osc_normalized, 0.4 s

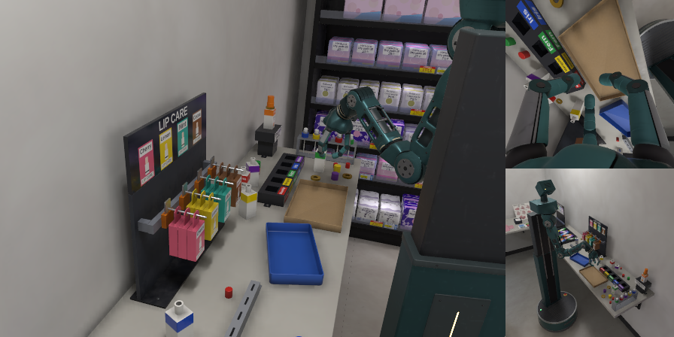R 422 262 196, 11 20 -97, -93 -33 -17, 35, tips 0 -26 152, 22 13 152, -22 13 152. Base. Camera -909 394 708, 91 8 -41, 11 -99 5

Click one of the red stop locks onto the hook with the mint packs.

[0.000, 0.000, 0.000, 0.000, 0.000, 0.000, 0.52, 0.000, 0.000, 0.000, 0.000, 0.000, 0.000, 0.000, 0.000, 0.000, 0.511, 0.035, 0.230]
